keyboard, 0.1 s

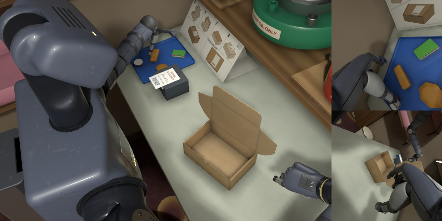R 270 887 413, 10 90 43, -88 -12 46, 47, tips 15 5 124, 15 89 125, 6 44 74, -10 41 66, -22 39 60. L -160 975 1174, -24 97 4, -17 -1 -98, 96, tips 15 12 123, 23 -105 125, 7 -106 126, -10 -40 66, -21 -39 60. Base. Camera 1064, -8 78 62, 100 10 0

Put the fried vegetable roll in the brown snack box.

R> x1 L> d1 f14 w5
